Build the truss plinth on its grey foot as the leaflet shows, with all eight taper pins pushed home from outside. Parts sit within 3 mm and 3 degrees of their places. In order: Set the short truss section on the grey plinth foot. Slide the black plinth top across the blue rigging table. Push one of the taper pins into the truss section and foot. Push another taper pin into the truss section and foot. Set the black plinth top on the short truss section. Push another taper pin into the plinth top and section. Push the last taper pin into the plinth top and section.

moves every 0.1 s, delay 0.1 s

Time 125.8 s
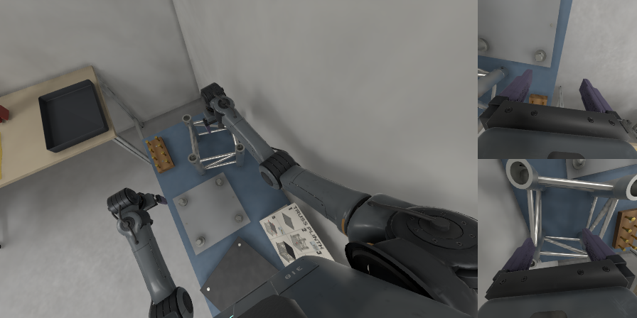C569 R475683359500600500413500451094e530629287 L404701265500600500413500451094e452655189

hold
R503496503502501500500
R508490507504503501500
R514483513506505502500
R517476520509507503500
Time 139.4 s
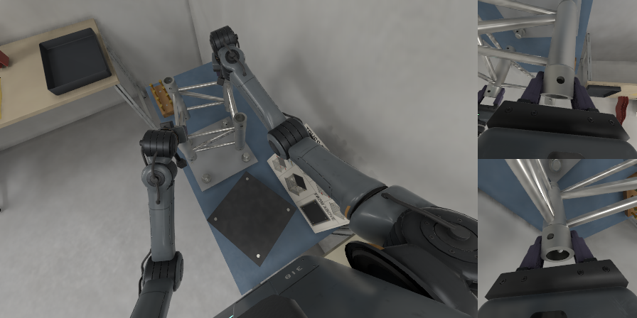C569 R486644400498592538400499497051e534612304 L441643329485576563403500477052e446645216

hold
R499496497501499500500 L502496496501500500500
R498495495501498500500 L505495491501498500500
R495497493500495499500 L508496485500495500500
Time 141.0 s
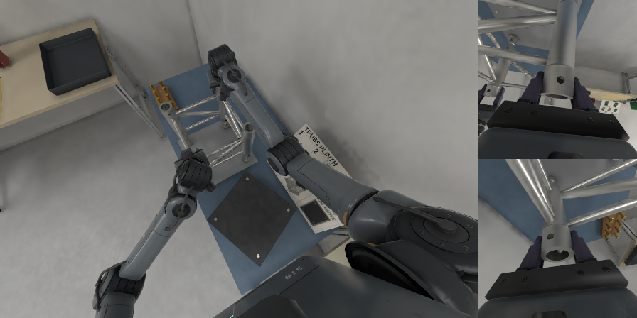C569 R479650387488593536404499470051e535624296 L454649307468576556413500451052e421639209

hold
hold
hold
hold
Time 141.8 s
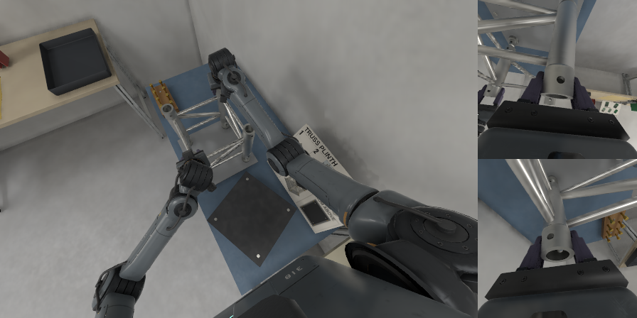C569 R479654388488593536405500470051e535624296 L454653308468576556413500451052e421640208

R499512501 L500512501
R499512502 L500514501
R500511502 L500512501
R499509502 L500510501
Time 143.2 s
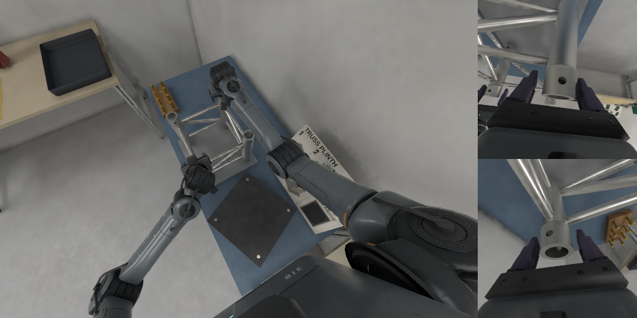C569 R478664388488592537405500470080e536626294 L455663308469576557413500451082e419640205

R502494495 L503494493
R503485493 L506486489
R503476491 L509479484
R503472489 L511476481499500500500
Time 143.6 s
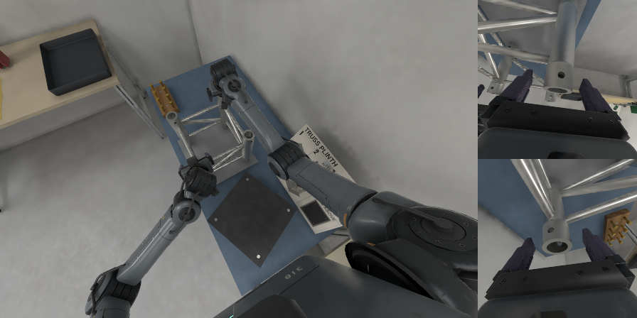C569 R479659386488592537405500470094e536627293 L456659304469576556413500451094e418639206

R499475489501500500500 L512483480499502499500
R493480491503500500500 L514493480498504498500
R482486491506500499500 L518507477497506497500
R473490490509501499500 L524518474496508495500
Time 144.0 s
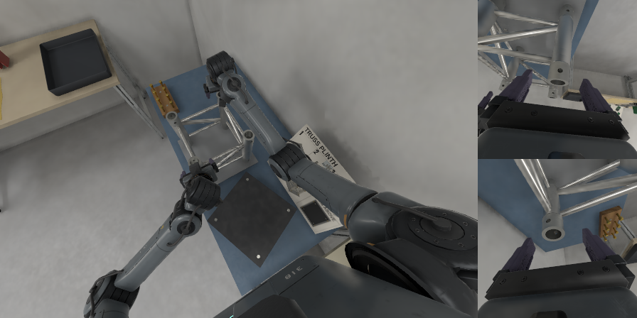C569 R477649382488591540405501470094e537628293 L463653295473578556411501455094e418639204

R469491483512501499500 L527525469495510493500
R469489474514500499500 L529529465494512493500
R474488464514500499500 L529532463494513493500
R480486459513500499500 L528533463494513492500
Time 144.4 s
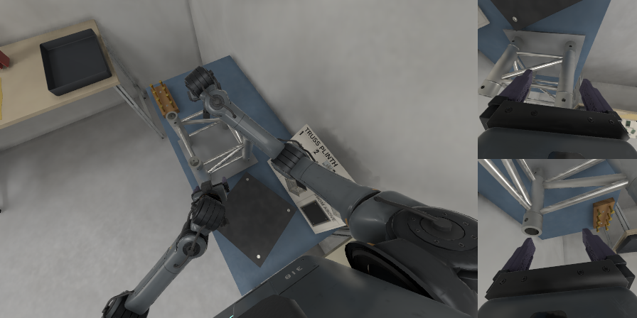C569 R464644372490582557404508472094e539628294 L475665281490584553405507470094e423646190

R487486457511500499500 L526533463494512492500
R493488458510500500500 L524532465495512493500
R497489464508500500500 L519528471496510494500
R499491471505500499500 L515523475496508495500
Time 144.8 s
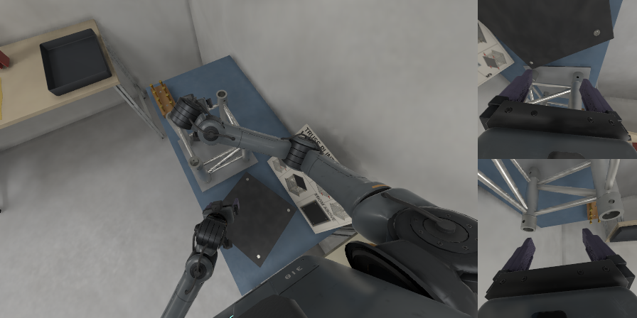C569 R459639353491571570404514474094e547626299 L486680265510589545402517488094e441652164

R499493480504500499500 L510517482497506496500
R500495487 L506512488498504498500
R501497494501500500500 L503506495499502499500
L499501499
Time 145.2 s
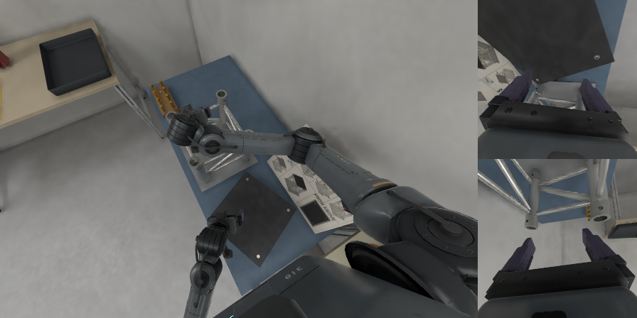C569 R459636345491567574405516475094e550622304 L490687258518590540402521495094e460651149

hold
hold
L500500500
hold
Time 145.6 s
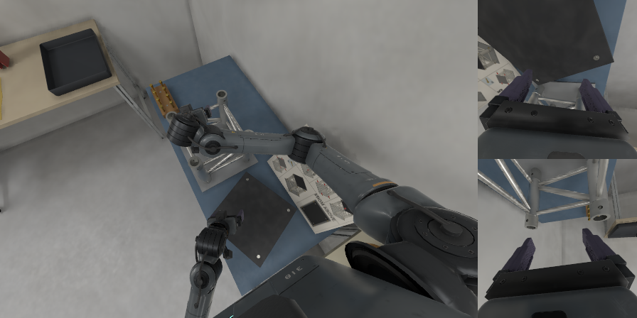C569 R459636345491567574405516475094e550621304 L490687258518590540403522495094e462651148

R500500499
R500501498
hold
hold
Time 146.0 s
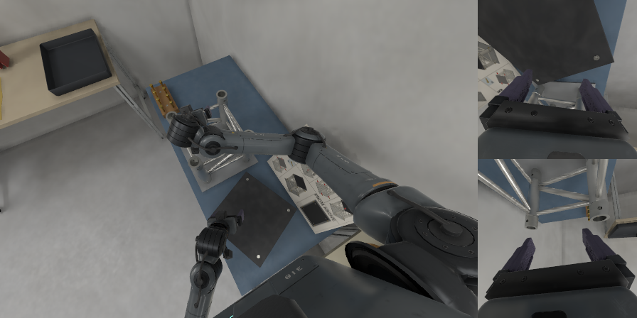C569 R459636344491567574405516475094e550621304 L490687258518590540403522495094e462651148

hold
B501500498
B503501491
B505503480
B508505469
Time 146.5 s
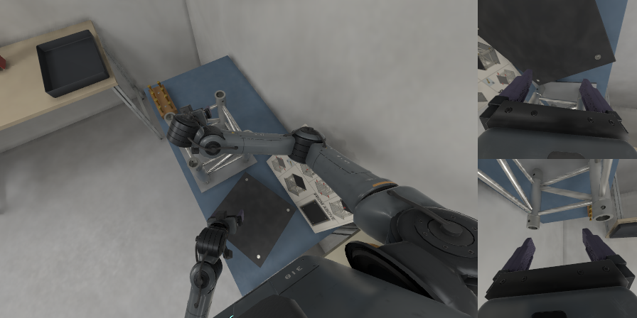C569 R459636344491567574405516475094e550621304 L490687258518590540403522495094e463651147

B511507460
B514508451
B516509442
B517510435
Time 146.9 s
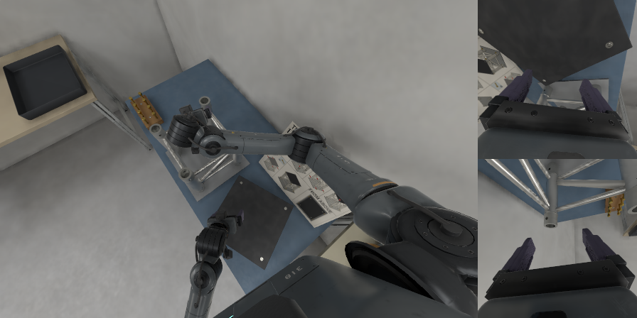C569 R459636344491567574405516475094e549621304 L490687258518590540403522495094e464651146

B518511431
B520511427
B521512424
B521512423
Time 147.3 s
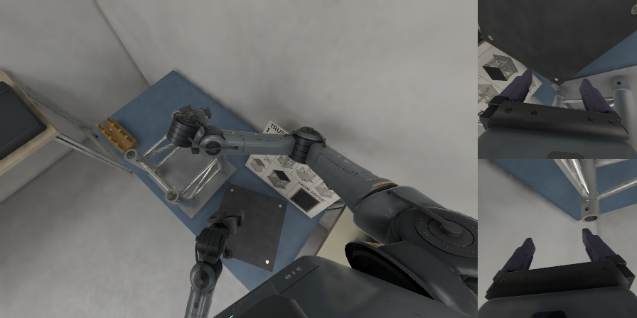C569 R459636344491567574405516475094e548621304 L490687258518590540402522495094e464651146

B520511425
B520511428
B519511431
B517510436
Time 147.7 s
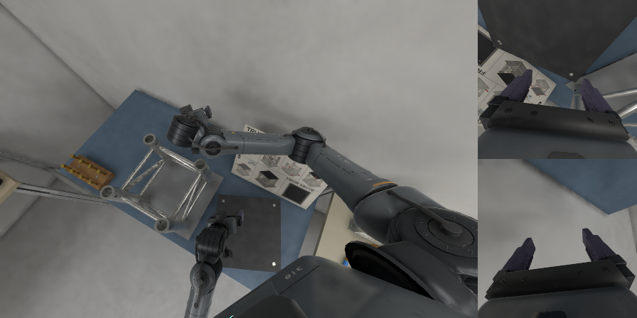C569 R459636344491567574405516475094e548621304 L490687258518590540403522495094e464651146

B515509443
B513507451
B510506460
B508505470
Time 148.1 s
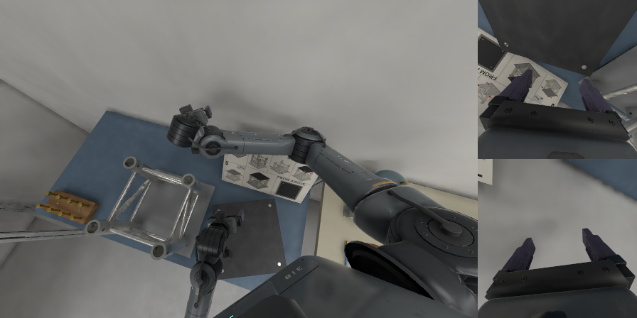C569 R459636344491567574405516475094e549622304 L490687258518590540403522495094e463651147

B505503481
B502501492
R501500500
hold
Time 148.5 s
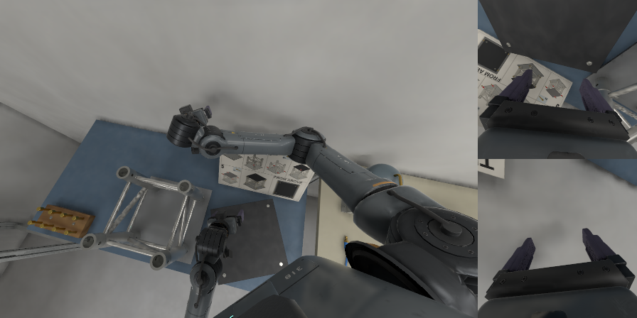C569 R459636344491567574405516475094e550621304 L490687258518590540403522495094e462651148

hold
hold
hold
L495497497502499501460
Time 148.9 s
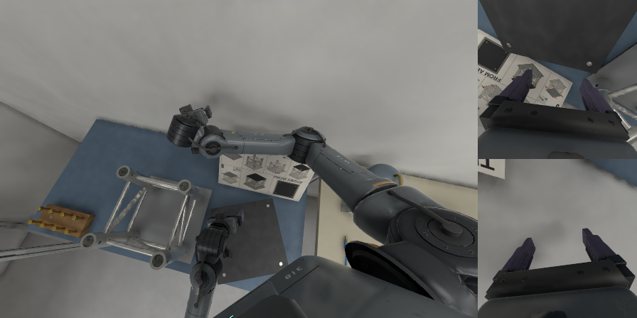C569 R459636344491567574405516475094e550621304 L490687258518590540403522495094e462651148

L488495494504499502460
L478499490506498504460
L471505487508496506500
L462511487509496507500
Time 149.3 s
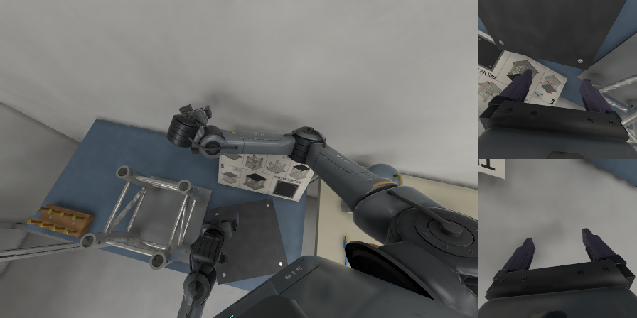C569 R459636344492567574405516475094e550621304 L483686255513587547402518494092e452649144

L458515487510496508460
L464518488510495508464
L466519491510495508500
L473517495509495508500
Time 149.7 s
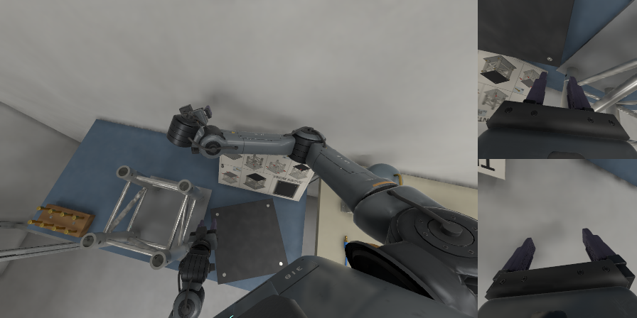C569 R459636344491567574405516475094e550621304 L466693249499580560401507488035e431639136

L481514498507496507500
L490512501504498504500
L495510504502499502500
L497505503
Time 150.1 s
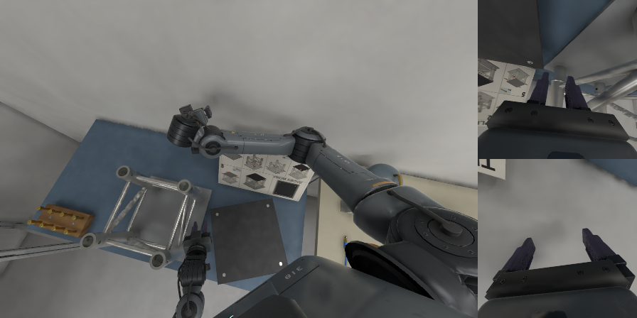C569 R459636344491567574405516475094e550621304 L458699249490574567401500484034e430637133

L500501501500499500500
hold
hold
hold
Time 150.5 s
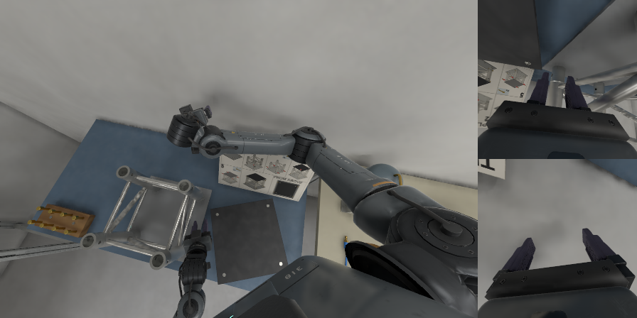C569 R459636344491567574405516475094e550621304 L458700249489573567401500483034e431638134

hold
L500501499
L500501498
hold
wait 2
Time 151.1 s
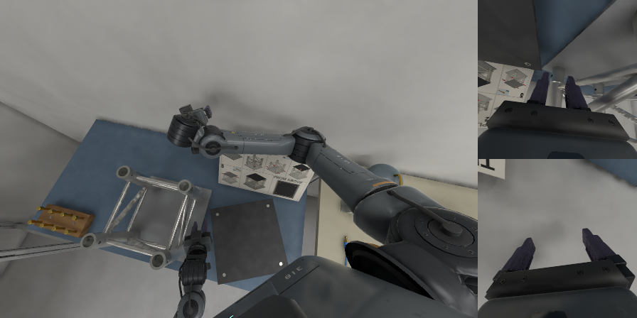C569 R459636344491567574405516475094e550621304 L458700249489573567401500483034e431638133

L499506506
L498512512
L498516517
L498519520
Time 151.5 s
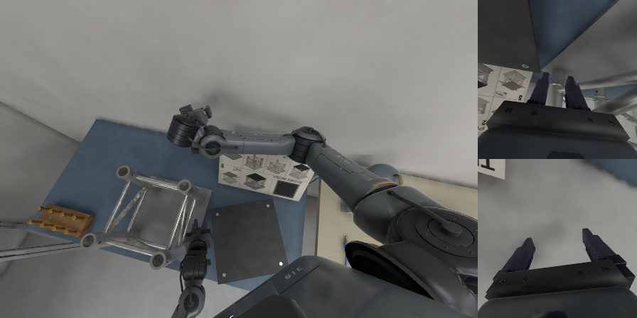C569 R459636344491567574405516475094e550621304 L458704252488573567401500483034e432639135

L499518518500501500500
L502514515
L511508509e507508511
L521503506
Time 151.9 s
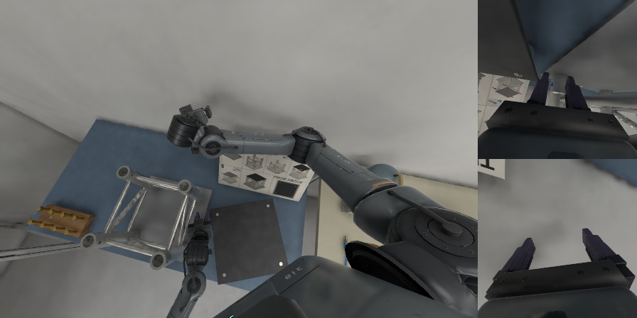C569 R459636344491567574405516475094e550621304 L458711260489573567401500484034e434644142

L527500505
L536500505
L541500504
L542501503
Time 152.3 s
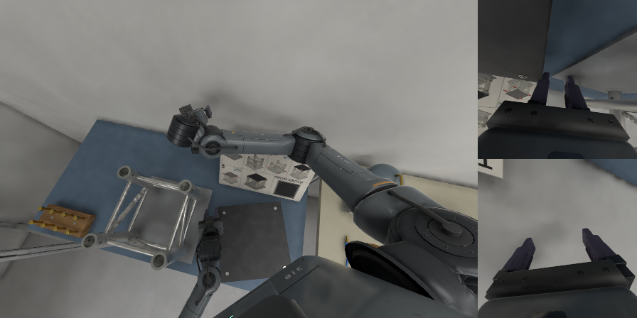C569 R458636345491567574405516475094e550621304 L469711263488573567401499483033e442648146

L537500502
L533500502
L527501501
L521500499
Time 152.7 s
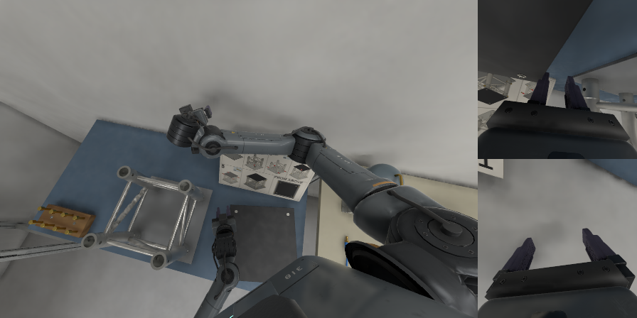C569 R459636345491567574405516475094e550621304 L482711265488573567401499483033e453651151

L513501498
L507500497
L498497497
L492492496
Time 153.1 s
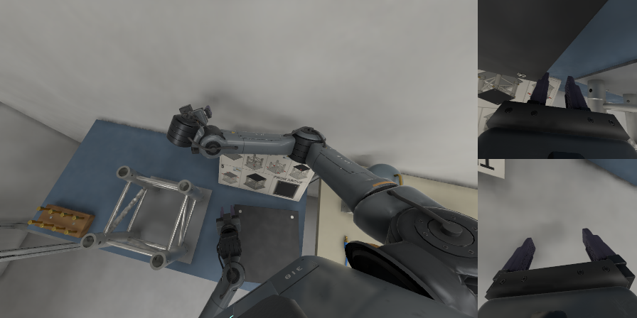C569 R459636345491567574405516475094e550621304 L485711265489573567401500484034e456652152

L491484497
L494478499
L497481500
L499487500
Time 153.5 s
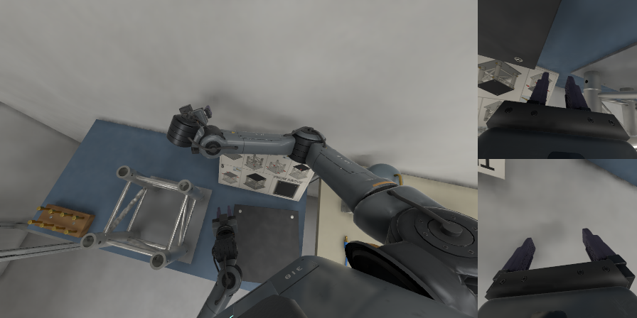C569 R459636344491567574405516475094e550621304 L482703264489573567401500484034e454651149

L499493500
hold
hold
L498496492502501501500e492497494
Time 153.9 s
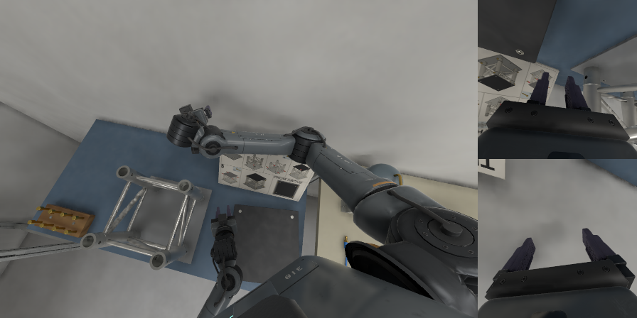C569 R459636344491567574405516475094e550621304 L482700264489573567401500484034e454651149

L496492483504502503500e486492485
L492490472507503506500
L489489464509504507500
L485489457509505508500
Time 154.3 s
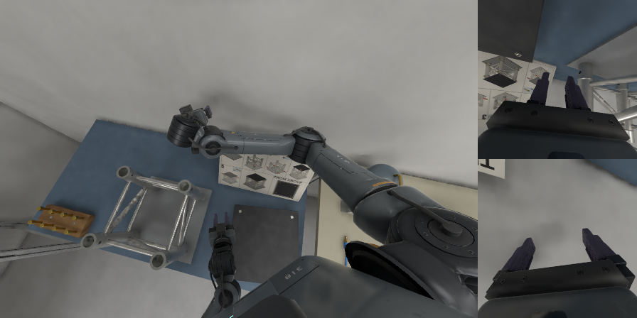C569 R459636345491567574405516475094e550621304 L479697255487567573401495487034e448648142

L481488455509505508500
L478487455508504507500
L476487455507503506500
L473487457506502506500
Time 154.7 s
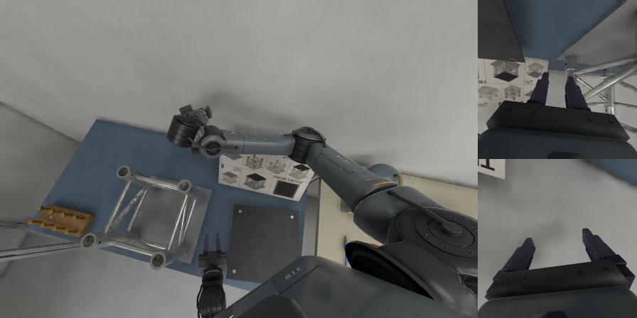C569 R459636344491567574405516475094e550621304 L471691235486556582401485493034e434634127

L470486459506501505500
L466486462505500504500e464463491
L463486465504500504500
L459486470504500504500
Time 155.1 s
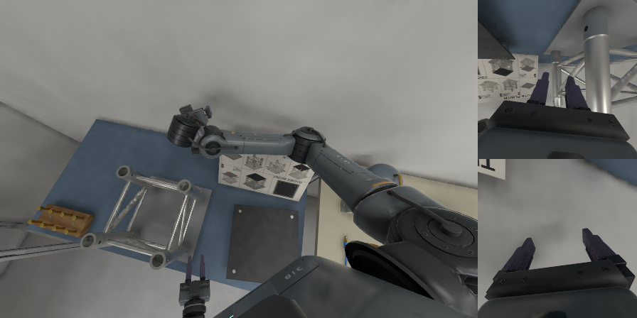C569 R459636344491567574405516475094e550621304 L457685217484549586402479493034e418617120

L456487473504499504500
L453487479504499503500
L451488484503498502500
L449489490502497502500
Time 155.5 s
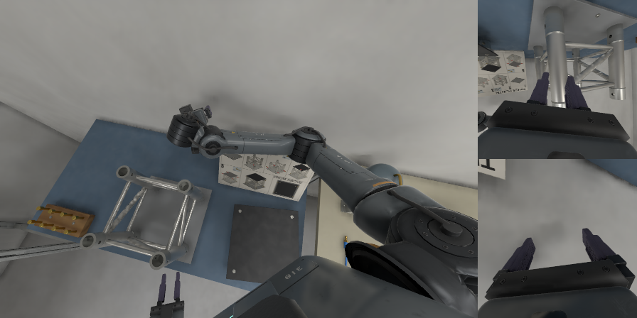C569 R459636344491567574405516475094e550621304 L437679206481543588404475492034e403600121

L449490495
L448491500501497501500
L447492504501496501500
L448494508501496500500
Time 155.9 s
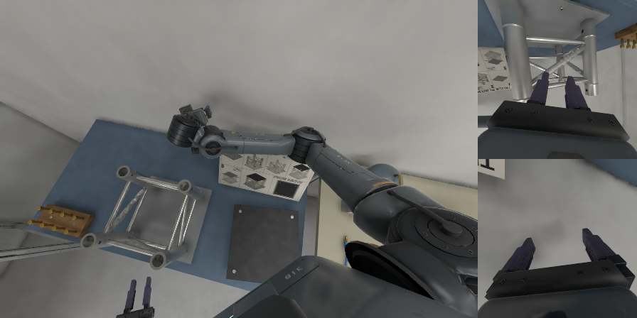C569 R459636344491567574405516475094e550621304 L414675204477541588404473487034e392587128

L448496511500496499500
L449497515500496499500
L450498517499496498500
L451499519499495498500
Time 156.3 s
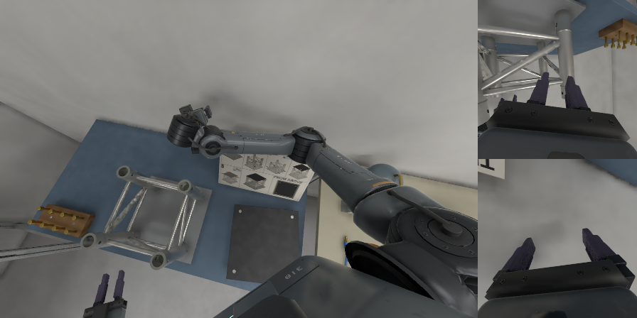C569 R459636344491567574405516475094e550621304 L390673210473541587405475482034e386577136

L451501521499495498500
L453503523499495497500
L453503524499495497500
L454504525498495497500
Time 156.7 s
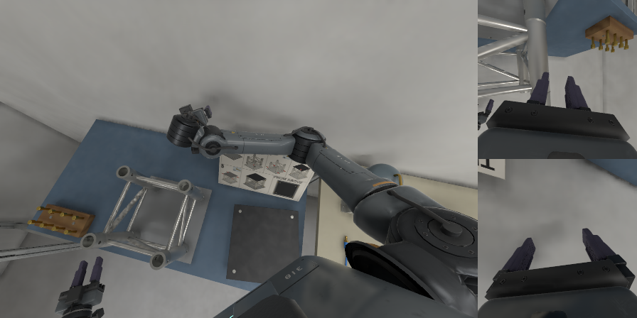C569 R459636344491567574405516475094e550621304 L369674220468543585406479475034e384573139

L455506526498495496500
L456507527498494496500
L457508527498494496500
L458510528498493495500
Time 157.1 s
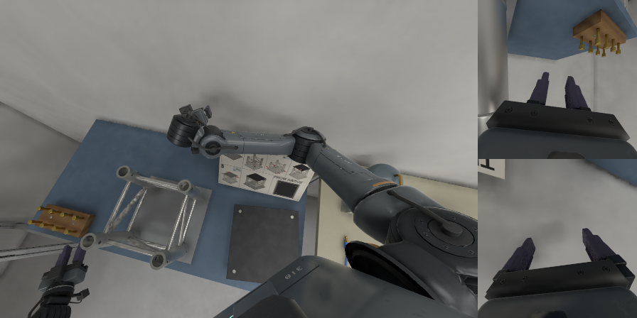C569 R459636344491567574405516475094e550621304 L348676232464547581407483468034e385578138

L458512529497493494500
L459514529497492493500
L460516529497491492500
L463519527496492492500
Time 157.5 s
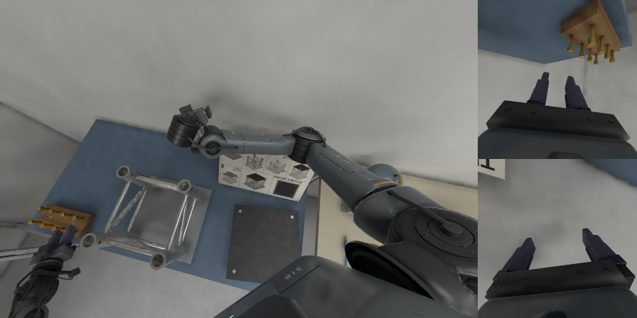C569 R459636344492567574405516475094e550621304 L329682245460553575410491457034e388596140

L467520525497492492500
L476521520497493493500
L484523515498495495500
L491525507
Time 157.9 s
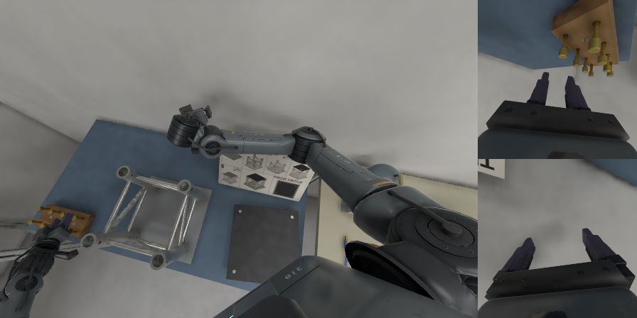C569 R459636344492567574405516475094e550621304 L316691255458560568415500448034e389612156

L498526502
L500520499499500500500
L500513499
L499507500
